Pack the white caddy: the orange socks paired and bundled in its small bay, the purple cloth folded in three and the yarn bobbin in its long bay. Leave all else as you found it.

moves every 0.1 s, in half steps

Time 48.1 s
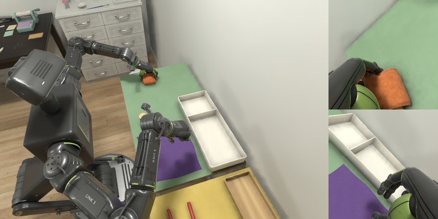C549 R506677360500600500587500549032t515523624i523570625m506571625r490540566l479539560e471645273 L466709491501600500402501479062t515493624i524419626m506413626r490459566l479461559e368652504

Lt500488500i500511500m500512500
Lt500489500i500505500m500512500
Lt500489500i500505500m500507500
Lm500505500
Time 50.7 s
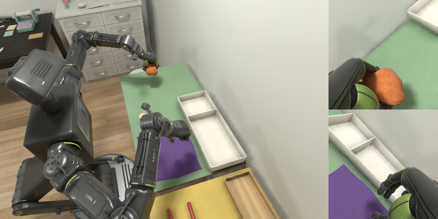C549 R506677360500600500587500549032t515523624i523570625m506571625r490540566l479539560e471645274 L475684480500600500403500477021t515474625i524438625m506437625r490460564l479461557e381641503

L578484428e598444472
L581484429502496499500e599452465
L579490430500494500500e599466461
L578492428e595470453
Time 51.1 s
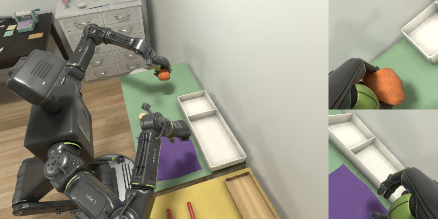C549 R506677360500600500587500549032t515523624i523570625m506571625r490540566l479539560e471645274 L493682465499600500404499473021t515474625i524438625m506437625r490460565l479461558e403630495

L579496430501498497500e591478449
L579498430501498497500e588484444
L578504431e586492438
L579506430e583500433
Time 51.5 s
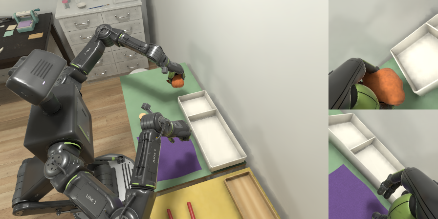C549 R506677360500600500587500549032t515523624i523570625m506571625r490540566l479539560e471645273 L511682449499600500404499472021t515474625i524438625m506437625r490460565l479461558e422627482

L579510430e578508428
L578512431
L572524438
L565540446
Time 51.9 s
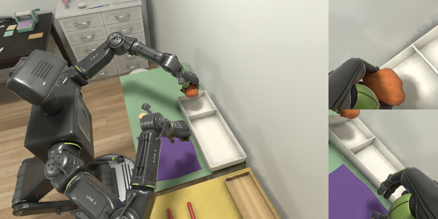C549 R506677360500600500587500549032t515523624i523570625m506571625r490540566l479539560e471645273 L529686434499600500404499472021t515474625i524438625m506437625r490460565l479461558e439630466

L541556465
L516566488e523534482
L503566501e512530497
L497560504e508524498
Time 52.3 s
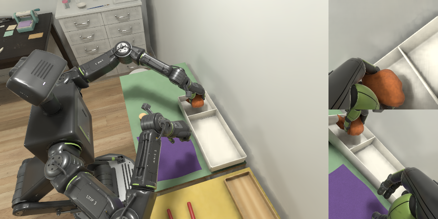C549 R506677360500600500587500549032t515523624i523570625m506571625r490540566l479539560e471645273 L535698429499600500404499472021t515474625i524438625m506437625r490460565l479461558e445638460

L496540502e504518500
hold
L498498501
hold
hold
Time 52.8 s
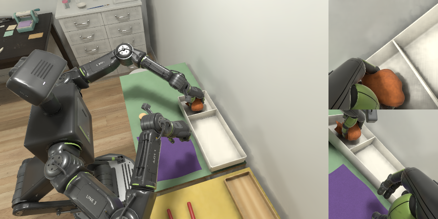C549 R506677360500600500587500549032t515523624i523570625m506571625r490540566l479539560e471645273 L535705429500600500404500472021t515474625i524438625m506437625r490460565l479461558e446640460

hold
L497498504
hold
L497496504
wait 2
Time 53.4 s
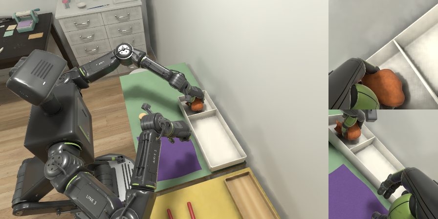C549 R506677360500600500587500549032t515523624i523570625m506571625r490540566l479539560e471645273 L535705429500600500404500472021t515474625i524438625m506437625r490460565l479461558e446640460

hold
Lt500500499i500500501m500499501
L496496502t500507500i501491501m500491501r500500501l500500501
L496494502t500515500i500481501m500481501
L498494501t500518500i500479500m500480500
L498494501i499484499m500484499
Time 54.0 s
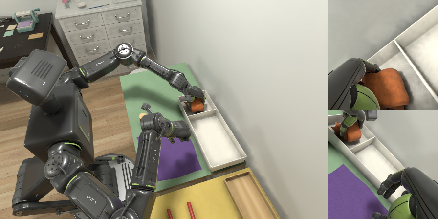C549 R506677360500600500587500549032t515523624i523570625m506571625r490540566l479539560e471645273 L534705429500600500404500472044t515483625i524424626m507424626r490460565l478461559e445639460

R498498501 L498490501i500492499
R500504496 L498466501
R501510488 L496438500t500501500
R501516484 L489416492500502500500
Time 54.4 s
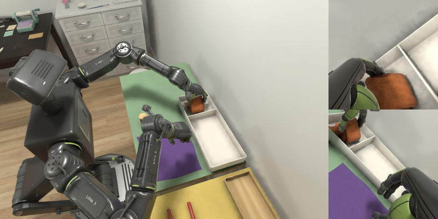C549 R506679359500600500587500549032t515523624i523570625m506571625r490540566l479539560e470646272 L535698429500600500404500472066t515493624i524413625m507412625r490460566l478461559e445637460

R504520480 L479408479500506500500t500492500i500506500m500506500e486454498
R505524478 L457434454500512500500t500487500i500512500m500512500e483456502
R505528473 L439466430500520500500t500488500i500512500m500512500e483466506
R507530472 L432488420500524500500t500490500i500511500m500512500e487476504
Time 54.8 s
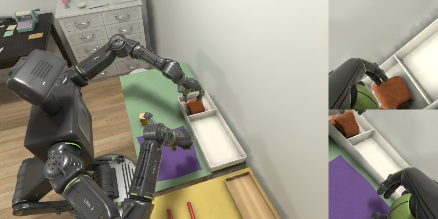C549 R508685353500600500587500549032t515523624i523570625m506571625r490540566l479539560e467649268 L526684419500600500402500481045t515483624i524423625m507423625r490460566l478461559e441627461

R508528471 L429494419500524500500t501494499i500503499m500503499e489478501
R507530472 L429500419499522503500t500499500i500504500m500504500e495484494
R505528473 L429508419498520501500t500498500m500502500e499488489
R506526475 L434530425500514500500t501487497i499508499m499508498r500500498l500500498e507496483
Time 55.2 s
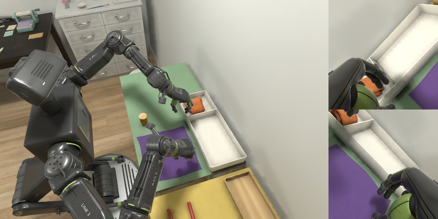C549 R509691348500600500587500549032t515523624i523570625m506571625r490540566l479539560e463653263 L513684403500600500400500496035t515478624i524428625m507428625r490460566l478461559e439623461

R506520479 L442548432500508500500t500495500i500502500m500502500r499500500l501500500e515504477
R504518485 L453556445t500502501i500499501m500499501r500500501e521512474
R503512488500502500500 L464548462i500497501l500500501e518514478
R501504493 L479528479i500498500r500500501l500500501e511508486
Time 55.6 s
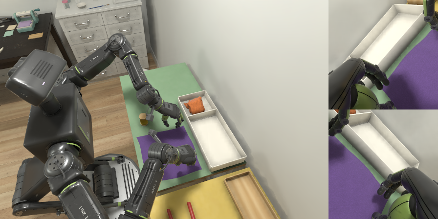C549 R511696343500600500587500549032t515523624i523570625m506571625r490540566l479539560e460654260 L501695388500600500400500501030t515475625i524430626m506430625r490460566l479461559e443625456

R497500499
hold
hold
R498516501 L499516503
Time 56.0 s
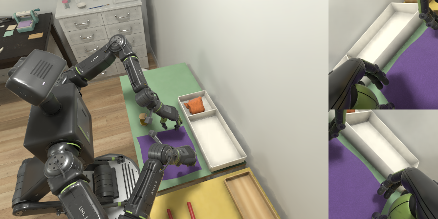C549 R511696343500600500587500549032t515523624i523570625m506571625r490540566l479539560e460654260 L500696388500600500400500501032t515477625i524430625m506430625r490460566l479461560e443625455

R500536500 L498538501
R500548500 L498548501
R498548501 L498548501
R498538501 L498540501
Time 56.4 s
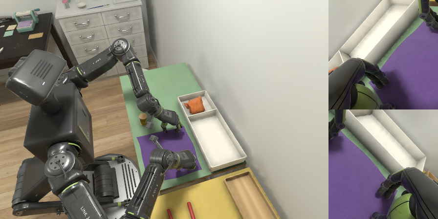C549 R511705343500600500587500549032t515523624i523570625m506571625r490540566l479539560e459657260 L500705388500600500400500501032t515477625i524430625m506430625r490460566l479461560e446631454

R498526501 L498526501
R497512499 L498512501
hold
R500512500498500501500
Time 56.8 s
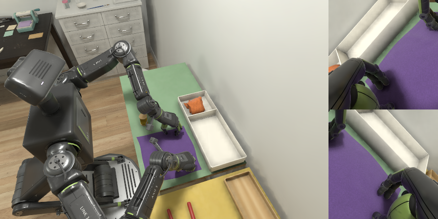C549 R511708343500600501587499549032t515524624i523570625m506571625r490540566l479539560e459658260 L500708387500600500400500501032t515477624i524430625m506430625r490460566l479461560e446633454

hold
Rt501504500i500495500m500496500 Lt500494500i500505500m500505500
L499514503
Rm500496500 Li500505500m500505500
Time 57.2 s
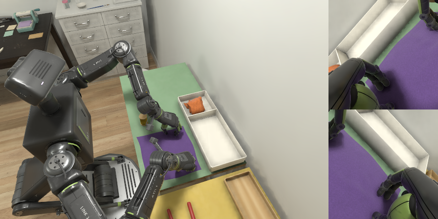C549 R511708343500600500587500549030t515524624i524569625m506569625r490540566l479539560e459658260 L500708387500600500400500501029t514476625i524432625m506432625r490460566l479461560e446633454

R500514500t500504500i500495500m500496500 Lt501499500i500505500m500505500
Ri500495500m500496500 Li500505500m500505500
Rt500499500i500495500m500496500 Li500505500m500505500
R500514500i500494500m500496500 L500514504i500506500m500506500
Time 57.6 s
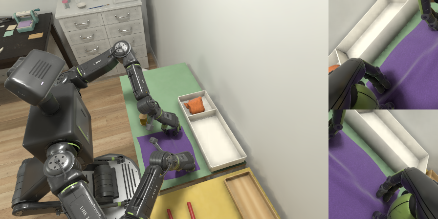C549 R511708343500600501587499549023t515525624i524564626m506564625r490540566l479539560e459658260 L500708387500600500400500501023t514476625i524437626m506438626r490460566l479461560e446633454

Ri500494500m500496500 Li500506500m500506500
R497512499i500498499m500495500 Li500506500m500506500
Rm500495500 L497512504i500506500m500506500
Rm500495500 Li500506500m500506500e501500497
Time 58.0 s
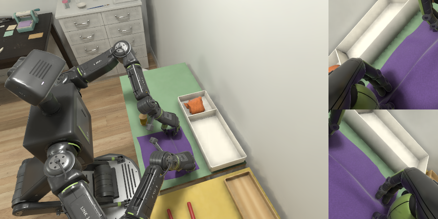C549 R511708343501600501587499549020t514524624i524560625m506559625r490540566l479539560e459658260 L500708387500600500400500501018t514477625i524444626m507444626r490460566l479461560e446633454

Rm500495500 Li500507499m500506499
Ri500501500m500495500 L497510504i500507498m500506499
Ri500502501m500495500 Lt501491499i499503499m499503499
R499510498m500495500 L500510504t502484497i498504498m499505497r500500497l500500498
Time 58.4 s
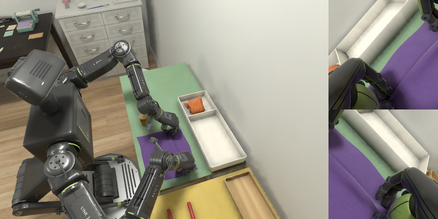C549 R511708343500600500587500549017t514524624i524560625m506553625r490540566l479539560e460658260 L500708387500600500400500501009t514475625i524453625m507451625r490460566l479461560e446632454

Rm500495500 Lt503478495i497506498m499507496l501500497
R499508498m500495500 L500506504t503481495i498506498r500500497
R498492501t501507499i500498499m500498498r500500499 L499490503500500500500m499506497r500500497l501499497
R498476501t502514497i499494498m499496497r500500497l500500498 L501472502t502485495i499507497m499507497r500500497
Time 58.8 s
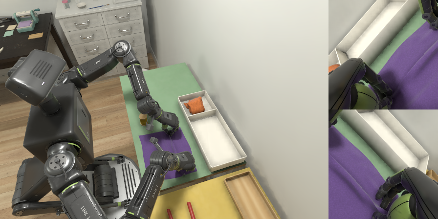C549 R511708343500600500587500549014t514524624i524560625m506548625r490540566l479539560e460658260 L500708387500600500400500501000t515466623i522454624m506453624r490460563l479461557e446632454

R497456504t502519496i499491498m499494496l501500497 L500456500i498507497m499507497r500500497l500500498
R495448504m499494497r500500497 L497450499t501485495m499507497r500500497l500500498e488470499
R495450504t500510497i499496499m500495498r500500497l501501497 L497452499t501484495m499507497l500500498
R497458504t500510497i499496499m499493497r500500497 L497458499i498507497r500499497l500499498
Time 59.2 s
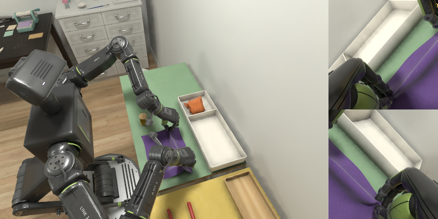C549 R511699343500600500587500549000t517536622i523553624m506547624r490540562l479539556e460656260 L500699387500600500400500501000t515465624i522454624m505455624r490460559l479460554e444626454

R499474503t500511497i499496499m499492497r500500497l500500498 L497474499l500499498
Ri500495499r500500497l500500498
Rt500511497l500500498 Lt501484495r500499499l500499499
Rt500511496i499494498m501493496r500501498l500501498 Ll500499499
Rr500501498l500501498 Lr499499499
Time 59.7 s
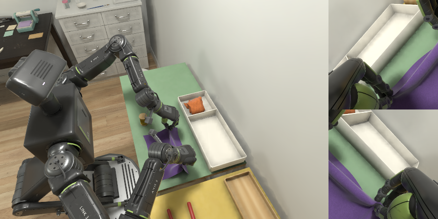C549 R511696343500600500587500549000t517537623i523552624m504545624r490541558l479540552e460655261 L500695387500600500400500501000t516465624i523454624m507454625r490458557l478458551e443625454

Lt501483494r499499499
Rr499501499l500501499
Lr500499499
Rr500501499
R498496501r500502499 L499498503
R504476503e500484500 L504478503
R512448505500498500500e509480509 L511448504
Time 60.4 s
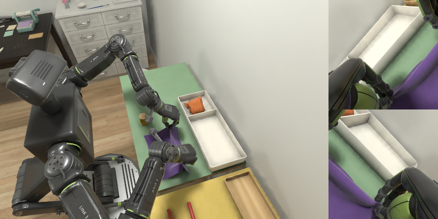C549 R512692343500600500587500549000t517537623i523552624m504545624r490543556l478541551e461653261 L501692387500600500400500501000t516465624i523454624m507454625r490457556l478458551e443625454

R520422508e513474514 L516420506500498500500
R526406507500498500500e519472522 L521406506500496500500
R529394508500496500500e523466529 L523398506
R532396511500496500500 L529396508500498500500
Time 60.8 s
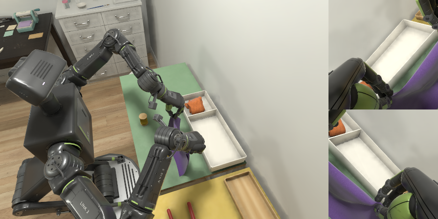C549 R518672345500600500586500551000t517537623i523552624m504545624r490543556l478541551e465647266 L506672388500600500400500499000t516465624i523454624m507454625r490457556l478458551e440618453

R545404514501498497500 L540404514499496498500
R560416518502498495500 L555416518500498496500e502486472
R576436523504498494500 L573436522501498493500e512498465
R587458529504498494500 L586458525500498491500e522514463
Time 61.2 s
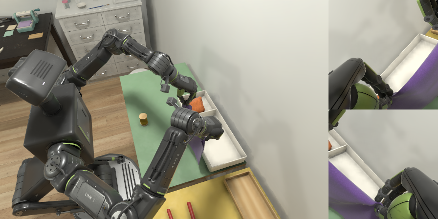C549 R531656348502600502585497552000t517537623i523552624m504545624r490543556l478541551e472640276 L518656392502600500400502498000t516465624i523454624m507454625r490457556l478458551e440615447

R597478530505500491500 L596478529499500489500e529528459
R600492531505500488500 L598490532499500489500e534536455
R595508529505500488500 L595506531500500487500e538552455
R589524528505502488500 L590524529502500486500e536560451
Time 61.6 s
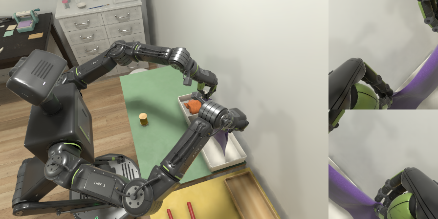C549 R555655356509599506584489552000t517537623i523552624m504545624r490543556l478541551e479638290 L543655399510599500401510498000t516465624i523454624m507455625r490457556l478458551e447623438

R570542521505502488500 L571542523500500487500
R547550515505500488500 L548548517500500487500
R524536508 L522536509
L504514505
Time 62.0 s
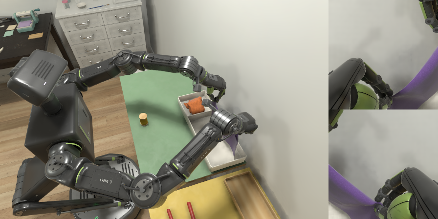C549 R565664359514599509584484552000t517537623i523552624m504545624r490543556l478541551e482644296 L553664402516599500401516498000t516465624i523454624m507455625r490457556l478458551e451632433

R496500502
hold
hold
hold
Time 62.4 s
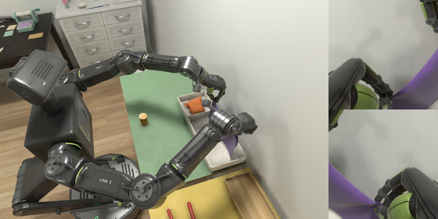C549 R565664358514599509584483552000t517537623i523552624m504545624r490543556l478541551e482644296 L553664402517599501401517498000t516465624i523454624m507455625r490457556l478458551e451632433

hold
L496500502
hold
hold
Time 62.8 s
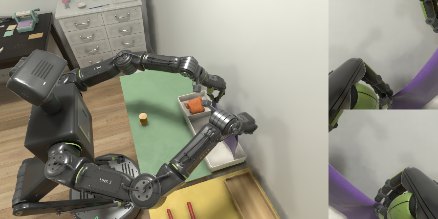C549 R565664359514599509584483552000t517537623i523552624m504545624r490543556l478541551e482644296 L553664402517599501401517498000t516465624i523454624m507455625r490457556l478458551e451632433

hold
hold
hold
hold
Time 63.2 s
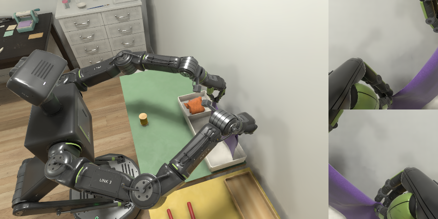C549 R565664359514599509584483552000t517537623i523552624m504545624r490543556l478541551e482644296 L553664402517599501401517498000t516465624i523454624m507455625r490457556l478458551e451632434

R491516500497500504500 L488518499500500504500
R480536496495500507500 L478538495498500510500
R463538492492500511500 L462540490500500513500e502522523
R446532486493500512500e489502468 L446530486501500515500e500516531
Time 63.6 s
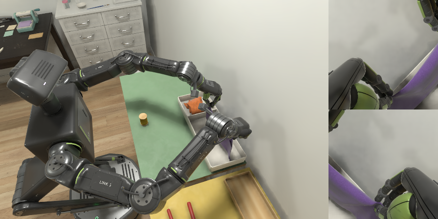C549 R559671357508600505585491552000t517537623i523552624m504545624r490543556l478541551e482646293 L547672400509600500400509498000t516465624i523454624m507455625r490457556l478458551e452635437

R438530483493500512500 L439528485500500513500
R438532483494500510500 L438534483499500512500
R444540485495500507500 L443542483500500509500
R448544485 L448544485499500507500
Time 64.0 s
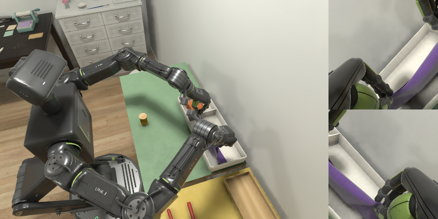C549 R546680353502600501585498552000t517537623i523552624m504545624r490543556l478541551e478648284 L534680396502600500400502498000t516465624i523454624m507455625r490457556l478458551e450636445

R456550488497500504500 L456550488
R467554492 L465554493499500503500e501516515
R486556498499500503500 L486558498e503520505
R504556505 L506554504
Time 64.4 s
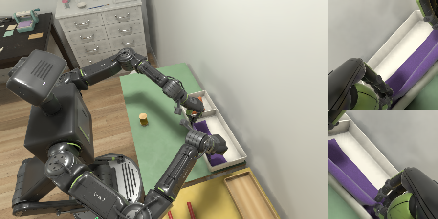C549 R541692351500600500585500552000t517537623i523552624m504545624r490543556l478541551e475653278 L529693395500600500400500497000t516465624i523454624m507455625r490457556l478458551e450640450

R522550509 L522550509
R535540512e515512526 L535540512
R540530514e518508533 L540532514
R544522516e518510536 L543522515
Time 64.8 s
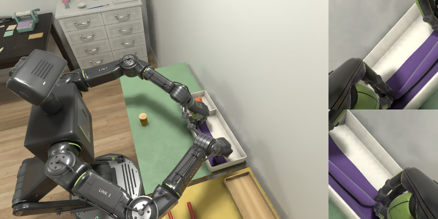C549 R548700354500600500585500552000t517537623i523552624m504545624r490543556l478541551e478656283 L536701397500600500400500498000t516465624i523454624m507455625r490457556l478458551e452646446

R541520516e520514541 L543520515
R536518514e515510535 L537518513
R521508507 L520508508
hold
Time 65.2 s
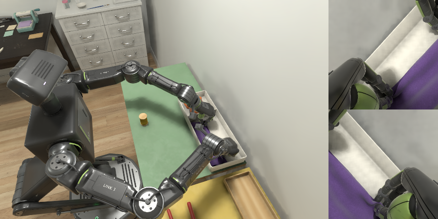C549 R557705356500600500585500553000t517537623i523552624m504545624r490543556l478541551e481658290 L544705399499600500400499498000t516465624i523454624m507455625r490457556l478458551e454651440

hold
hold
R498498501 L498498501
hold
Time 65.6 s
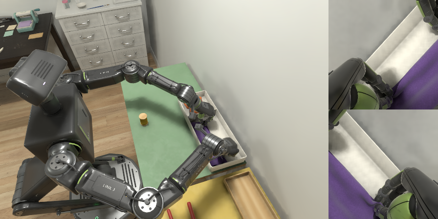C549 R556705356500600500585500552000t517537623i523552624m504545624r490543556l478541551e481658290 L544705399500600500400500498000t516465624i523454624m507455625r490457556l478458551e454651440

hold
R499498503
hold
hold
hold
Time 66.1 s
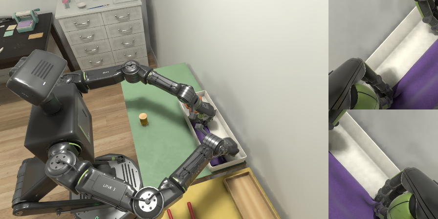C549 R557705356500600500585500552000t517537623i523552624m504545624r490543556l478541551e481658290 L544705399500600500400500498000t516465624i523454624m507455625r490457556l478458551e454651440

Rt499509497i499496499m501495497r500500501 L498496501t501486495i498505498m499505497r500500501l500500501e501514497
R496494500t499502499i500503500m502504499r500499502l500500503 Lt500494498i500495501m499495499r500501504l501501503e501514497
Rt498494501i501510501m501516501r500499505l501498507 L496496502t499504500i502485501m500484501r500502508l501502506
R498492501t497491502i501512501m501516501r500498505l500499505 L496494502t499507500i502482501m500482500r500501505l501502507e503510496
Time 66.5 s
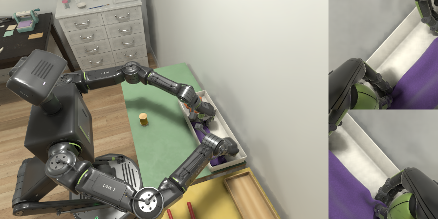C549 R556704356500600500585500552006t516535623i523558625m506555625r490542560l479540556e481658290 L544704399500600500400500498004t515465623i524447626m507445625r490459561l479460555e454652440

Rt498490502i501510501m501516501 L498494501t499509501i500484500m500484501
R498490501t499495501i500505500m501508500r500500502l500500502 L498492501t500505501i499491500m500493500r500500502l500501502
R498472501m500503500r500500502 L496470502i499497500l500500502
R498448501r500500502 L496446502r500500502l500500501
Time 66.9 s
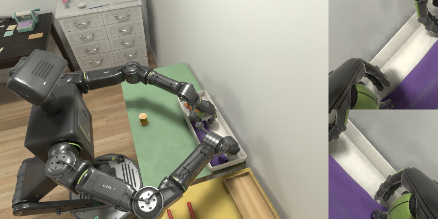C549 R557702356500600500585500552022t515528624i524565625m507566625r490541563l478540558e481657290 L544702399500600500400500498023t515472625i524434626m507434625r490459564l478461559e454652440

R496426502r500500502 L496426502r500500502
R494416501r500500502l501499501 L491414500
R485408492 L474408502r500501501
R472408480500502500500r500499501e489460483 L453416505500498500500t500506500i500495500m500495500e483450533
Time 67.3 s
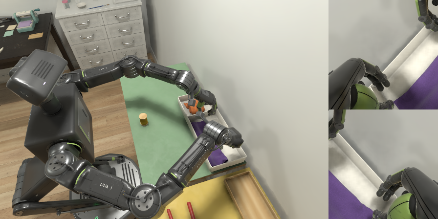C549 R555682355500600500585500552022t515528624i524566625m506565625r490541565l479539559e481650290 L540682399500600500400500497023t515472625i524434626m507434625r490460566l478461560e453644441

R452426461500506500500r500499501e475468454 L424444508t500517500i500483500m500483500e474458561
R433448444500506500500e464484431 L401474511499498498500t500520500i500480500m500480500e465474584
R425464434500506500500e456494424 L390492512499498498500e463484583
R425472434500508500500 L390496512500498500500e463486569
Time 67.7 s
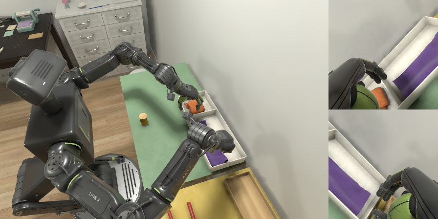C549 R543672344501600500587499548022t515528624i524566625m506565625r490540566l479539560e473646277 L522676401502600500400502496061t515490625i524415626m507415625r490460566l478461560e446637458

R434478443501508502500 L390498512500498500500e463488560
R449482456 L390498512500498500500e462488554
R471488476499502503500 L391498513500498500500
L391498513500498500500
